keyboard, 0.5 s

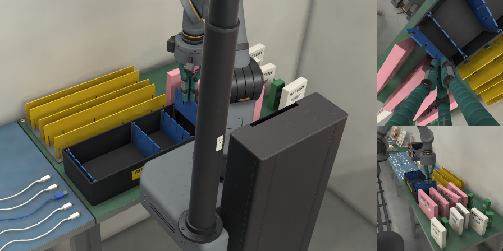R 60 1039 1380, -1 100 -1, -80 -1 -60, 7. Base. Camera 1187, 4 64 77, 100 -6 0

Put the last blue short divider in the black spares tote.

> f48 w1 x7
